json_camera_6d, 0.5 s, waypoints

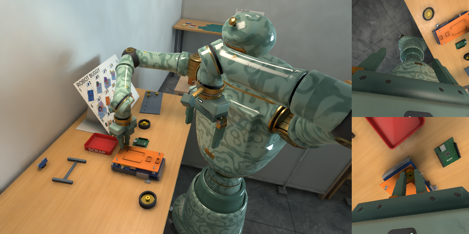R -221 116 930, -9 81 57, 54 -44 71, 20. L 73 40 612, -9 81 57, -54 -52 66, 110. Base. Camera 728, 9 -81 -57
{"right": {"position": [-0.221, 0.116, 0.930], "rotation": [-0.835, -0.376, 0.402, 0.543, -0.443, 0.714], "gripper": 0.020}, "left": {"position": [0.073, 0.040, 0.612], "rotation": [-0.835, 0.255, -0.488, -0.544, -0.521, 0.658], "gripper": 0.110}, "base": [0.000, 0.000, 0.000]}

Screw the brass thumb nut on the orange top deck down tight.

{"right": {"position": [-0.220, 0.116, 0.930], "rotation": [0.205, -0.547, 0.812, 0.974, 0.193, -0.116], "gripper": 0.012}, "left": {"position": [0.073, 0.040, 0.613], "rotation": [-0.835, 0.255, -0.488, -0.544, -0.521, 0.658], "gripper": 0.110}, "base": [0.000, 0.000, -0.001]}
